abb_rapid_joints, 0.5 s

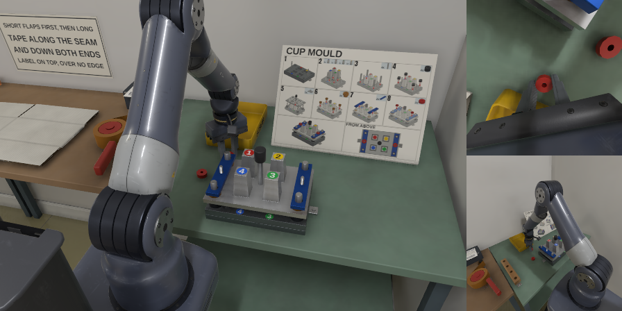R joints 2 49 85 0 46 -46, 539 -15 16, 0 0 -100, -71 71 -1, 28. Torso joints 526. Base. Camera -297 -297 681, 76 24 -61, 27 -96 -5
MoveAbsJ [1.7,48.9,84.7,-0.3,46.1,-46.5], vmax, fine, tool0;
g_MoveTo 28.2;
Set_torso [526.2];
Set_base [0.0,0.0,0.0];

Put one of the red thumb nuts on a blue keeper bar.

MoveAbsJ [2.0,41.8,85.3,-0.3,52.8,-48.1], vmax, fine, tool0;
g_MoveTo 18.5;
